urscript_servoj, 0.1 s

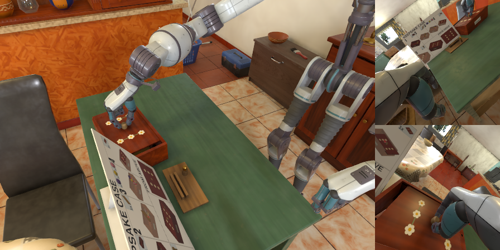R joints 57 37 -48 75 29 -63 40, 856 -323 98, 1 -5 -100, 99 -17 1, 6, tips 22 39 153, 24 75 155, 9 56 79. L joints 10 47 -8 118 44 -65 7, 552 329 105, 0 0 -100, -94 35 0, 33, tips 21 -21 153, 22 -95 154, 9 -54 93. Torso joints 552. Base. Camera 1061 368 695, -44 -60 -67, -81 59 0
servoj([0.9975, 0.6378, -0.8424, 1.3116, 0.5046, -1.0967, 0.6931]) # right
rq_move(243) # right
set_thumb([0.022, 0.039, 0.153]) # right
set_index([0.024, 0.075, 0.155]) # right
set_middle([0.009, 0.056, 0.079]) # right
servoj([0.1696, 0.8281, -0.1480, 2.0654, 0.7640, -1.1400, 0.1174]) # left
rq_move(185) # left
set_thumb([0.021, -0.021, 0.153]) # left
set_index([0.022, -0.095, 0.154]) # left
set_middle([0.009, -0.054, 0.093]) # left
set_torso([0.552])
set_base([0.000, 0.000, 0.0000])

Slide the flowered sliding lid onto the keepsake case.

servoj([0.9978, 0.6335, -0.8438, 1.3153, 0.5001, -1.1025, 0.6971]) # right
rq_move(255) # right
set_thumb([0.024, 0.061, 0.146]) # right
set_index([0.028, 0.053, 0.147]) # right
set_thumb([0.021, -0.020, 0.154]) # left
set_index([0.022, -0.094, 0.155]) # left
set_middle([0.009, -0.054, 0.092]) # left
